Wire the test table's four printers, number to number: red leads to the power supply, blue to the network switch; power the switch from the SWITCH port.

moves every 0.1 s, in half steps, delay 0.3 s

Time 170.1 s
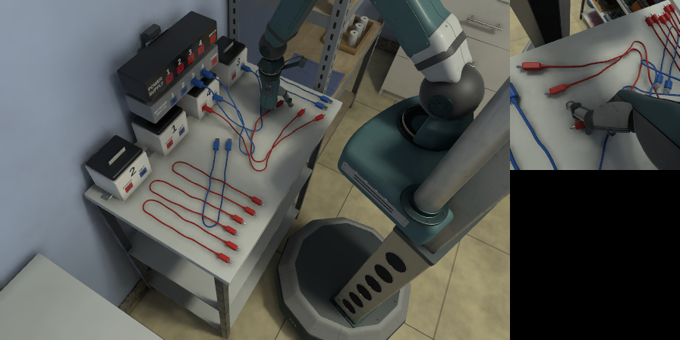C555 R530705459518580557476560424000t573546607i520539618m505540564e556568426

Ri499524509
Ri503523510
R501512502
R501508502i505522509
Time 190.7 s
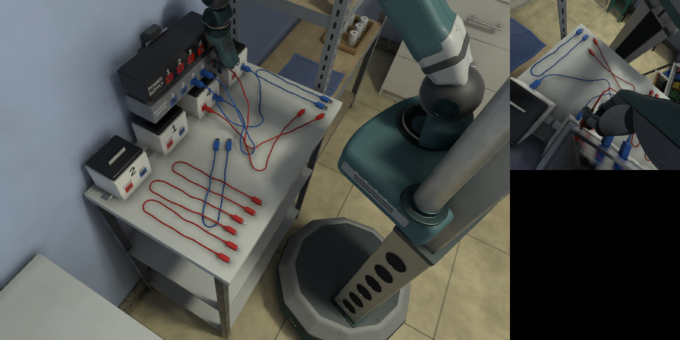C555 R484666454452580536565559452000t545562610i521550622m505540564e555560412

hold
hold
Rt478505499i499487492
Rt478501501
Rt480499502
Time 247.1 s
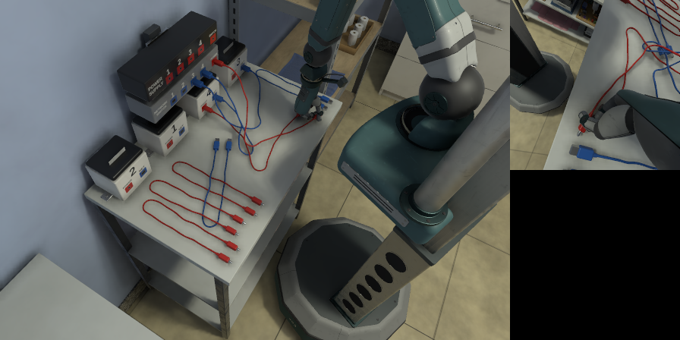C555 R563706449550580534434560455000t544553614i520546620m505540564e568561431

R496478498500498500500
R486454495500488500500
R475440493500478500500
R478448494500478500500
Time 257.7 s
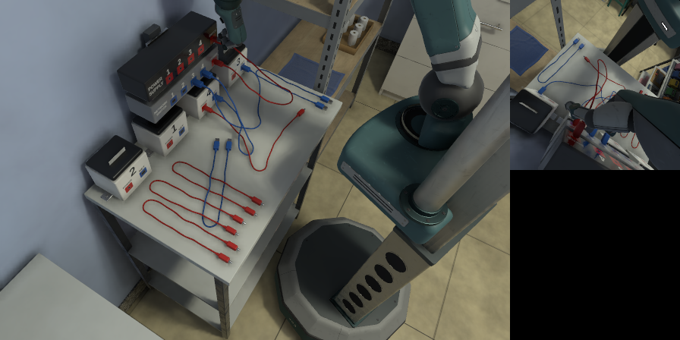C555 R490644451449576540558565452000t572546609i520545619m505540564e567548405

R600526504495566494500t497502500
R594544500498570497500
R592558500499576498500t499501500
R589566500499578498500
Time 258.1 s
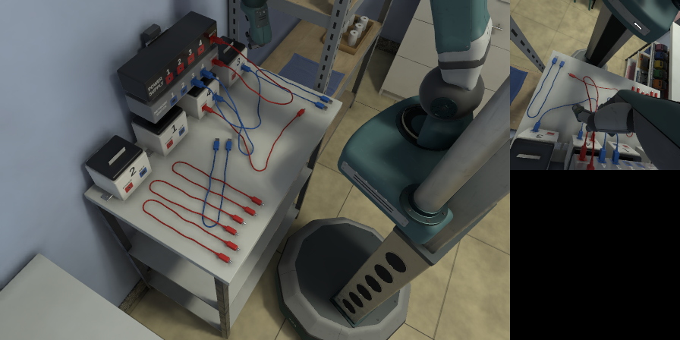C555 R511644452469579553539561431000t561553611i521545620m505540564e577542402

R586574499499580498500
R578578498500578500500
R560588494500570500500
R536596488500562500500
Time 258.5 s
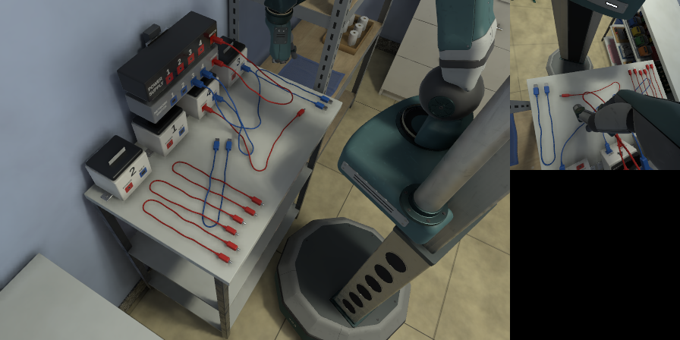C555 R531657453501580560498560420000t560554610i521545620m505540564e581541403

R513606483499552498500
R500608480500544500500
R497598482500532500500
R498580487500522500500
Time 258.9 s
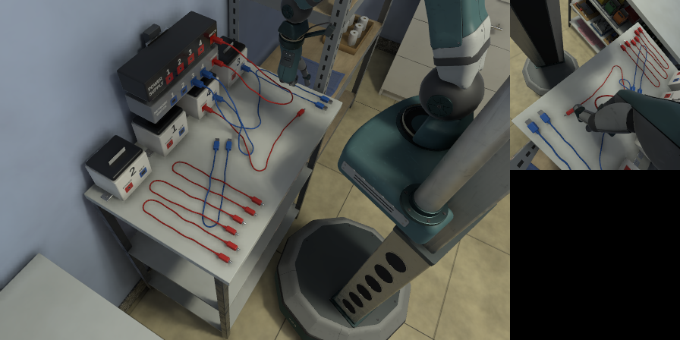C555 R542675451529580553461560430000t560554611i521545620m505540564e577545410

R498558494500512500500
R499538498
R499520498501500502500
R500508500
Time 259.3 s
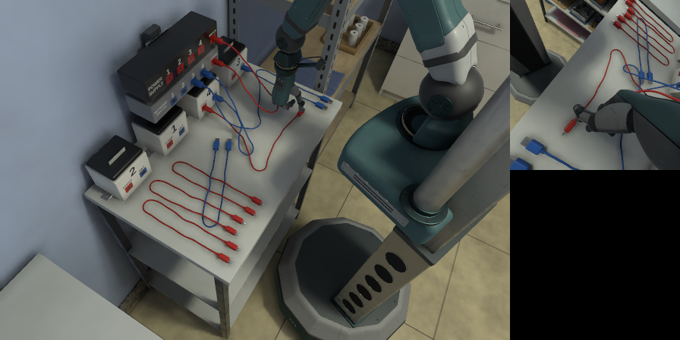C555 R542693448540580545448560439000t560554611i521545620m505540564e565555419

hold
hold
hold
R506504505
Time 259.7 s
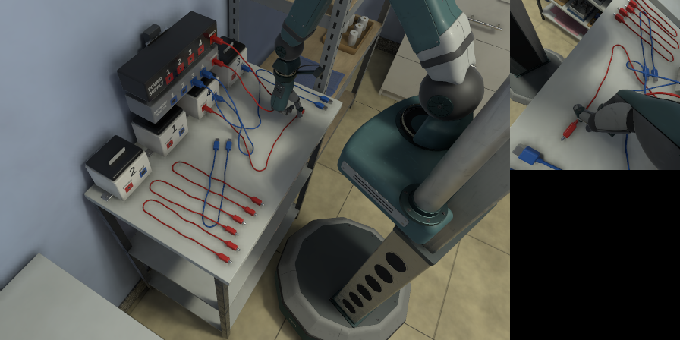C555 R542698448540580545447560441000t560554611i521545620m505540564e562559421

R514512512500502500500
R521520522
R524526527500502500500
R520528520
R511526509
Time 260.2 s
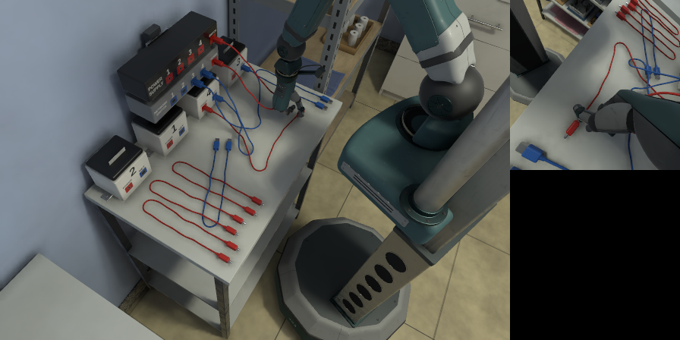C555 R544700449541580544446560441000t560554611i521545620m505540564e562560423

R502516503
R500508500
hold
hold
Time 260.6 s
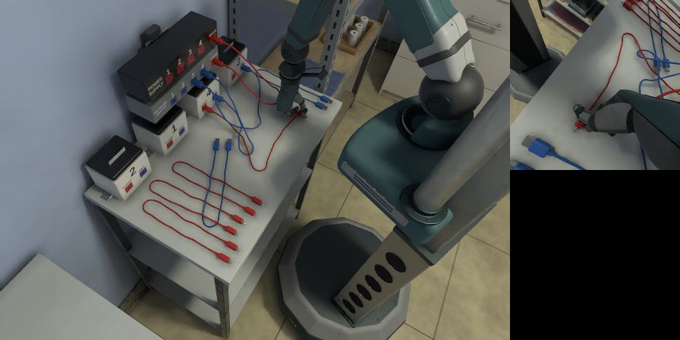C555 R547705453541580544446560441000t560554611i521545620m505540564e562563428

R500500500
hold
Rt488504502
Rt480506503
Rt480505502
R498502501t480503502
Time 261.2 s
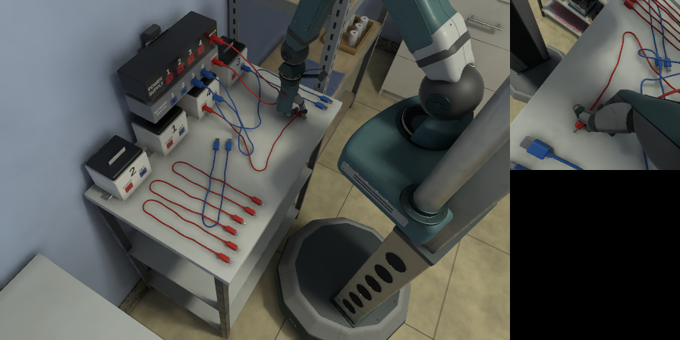C555 R547706453541580544446560441000t559554611i521545620m505540564e561564428

Rt480502502i500499500
Rt480501502
Rt480500503i500498499
Rt481500503
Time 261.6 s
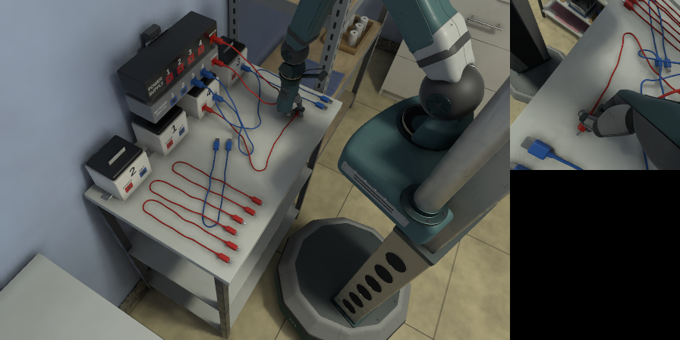C555 R547706453541580544446560441000t546554614i520546620m505540564e561564428

hold
Rt482501502
hold
hold
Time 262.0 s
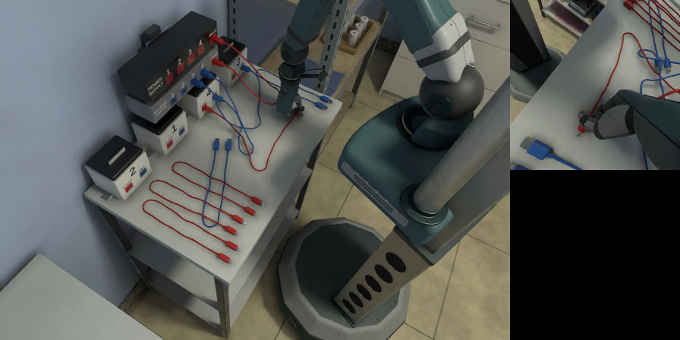C555 R547706453541580544446560441000t545552614i520545620m505540564e561564428

hold
R501496502
R500488500
R502474493500498500500
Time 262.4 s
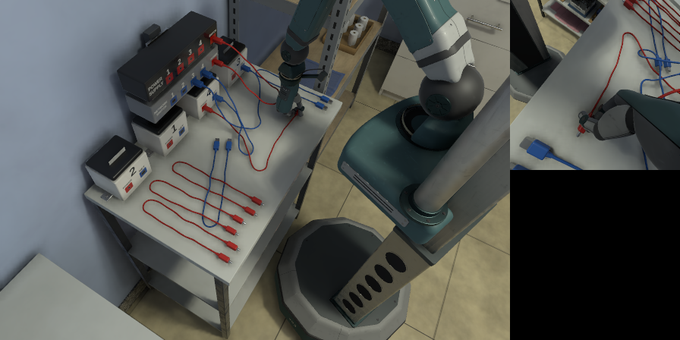C555 R547706453541580544446560441000t544552614i520545620m505540564e561564428

R505464486500496500500
R509454481500492500500
R509450481500490500500
R507460485500490500500
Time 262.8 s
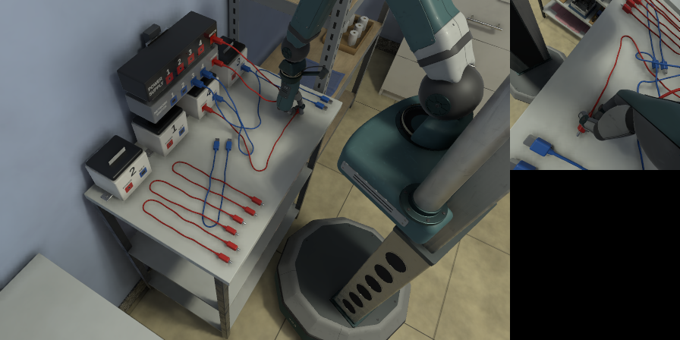C555 R548702452541580544446560441000t544552614i520546620m505540564e563562427

R504478492
R500492497
hold
hold
